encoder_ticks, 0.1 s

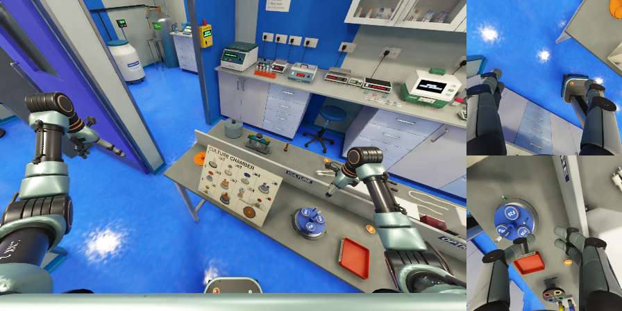R joints 14 36 92 37 -106 51, 476 -436 183, 0 1 -100, 65 -76 0, 29, tips 0 -23 145, 12 23 146, -12 24 146. L joints 44 40 71 31 -113 76, 564 533 336, 9 3 -100, 0 -100 -3, 126, tips 0 75 145, 12 -74 147, -12 -74 147. Torso joints 928. Base. Head 0 48. Camera 133 0 808, 67 0 -75, 0 -100 0
2210,2461,3097,2469,844,2623,29,0,-23,145,12,23,146,-12,24,146,2547,2503,2861,2406,761,2917,126,0,75,145,12,-74,147,-12,-74,147,928,0,0,2048,2047,2595

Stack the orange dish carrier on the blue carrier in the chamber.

2313,2406,2950,2389,866,2713,34,0,-27,145,12,24,147,-12,26,147,2544,2506,2866,2411,760,2920,126,0,75,145,12,-74,147,-12,-74,147,928,0,0,2048,2049,2595
